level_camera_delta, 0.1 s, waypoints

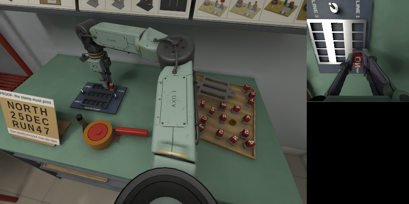R -237 474 540, 0 100 0, 18 0 98, 21. Base. Head 12 49. Camera 1340, 0 76 65, 100 0 0

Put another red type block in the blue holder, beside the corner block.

R500510500500500500495 B500500500 E502496
